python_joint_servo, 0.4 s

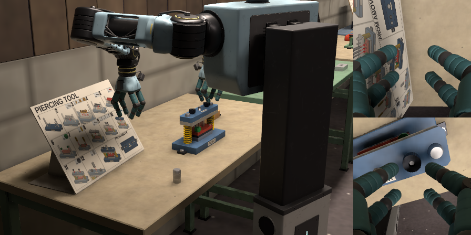R joints 71 49 -83 96 -103 84 -43, 490 -226 177, 0 0 -100, -1 -100 0, 29, tips 19 -23 131, 19 23 131, -19 23 131, -19 -22 131. L joints 97 36 -115 95 -86 69 -103, 486 153 189, 0 0 -100, -94 -34 0, 34, tips 18 25 131, 19 -25 131, -19 -25 131, -19 25 131. Torso joints 854. Base. Camera -849 992 665, 75 -59 -30, -62 -78 -1
right.servo_j([1.234, 0.860, -1.450, 1.676, -1.804, 1.461, -0.748])
right.gripper.move(0.029)
right.move_thumb(0.019, -0.023, 0.131)
right.move_index(0.019, 0.023, 0.131)
right.move_middle(-0.019, 0.023, 0.131)
right.move_ring(-0.019, -0.022, 0.131)
left.servo_j([1.689, 0.631, -2.001, 1.664, -1.505, 1.207, -1.797])
left.gripper.move(0.034)
left.move_thumb(0.018, 0.025, 0.131)
left.move_index(0.019, -0.025, 0.131)
left.move_middle(-0.019, -0.025, 0.131)
left.move_ring(-0.019, 0.025, 0.131)
torso.move(0.854)
base.move(0.000, 0.000, 0.000)

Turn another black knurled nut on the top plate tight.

right.servo_j([1.201, 0.855, -1.463, 1.659, -1.828, 1.414, -0.754])
left.move_middle(-0.019, -0.024, 0.131)
left.move_ring(-0.019, 0.024, 0.131)
